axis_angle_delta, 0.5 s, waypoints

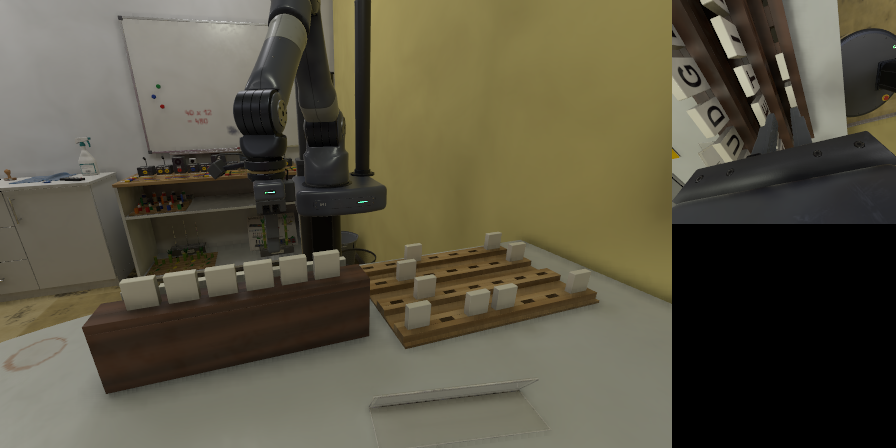R 492 -172 150, 0 0 -100, -100 -8 0, 21. Base. Camera 1018 -149 359, -93 17 -32, 19 98 -3

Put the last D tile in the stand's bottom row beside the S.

position: 3.1 19.5 -0.6; rotation: 0.94 0.33 0.11 0.2
base: 0.0 0.0 0.0
